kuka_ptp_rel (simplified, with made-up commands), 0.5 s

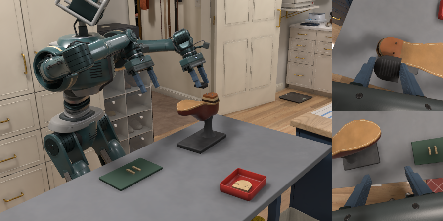R joints 110 29 -86 125 -98 98 104, 402 -78 257, 50 -8 -86, -17 -99 -1, 67. L joints 90 37 -74 104 -110 91 56, 533 126 234, 47 -6 -88, -15 -99 -1, 48. Torso joints 413. Base. Camera 1161 -1303 687, -46 82 -34, 88 48 -3

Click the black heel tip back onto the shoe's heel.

R: PTP_REL {A1 0.03, A2 -0.06, A3 0.03, A4 0.02, A5 0.03, A6 0.05, A7 0.07}
L: PTP_REL {A1 -0.38, A2 -4.95, A3 -1.29, A4 -10.49, A5 -1.91, A6 -3.26, A7 -6.10}
L: GRIP(38.0)
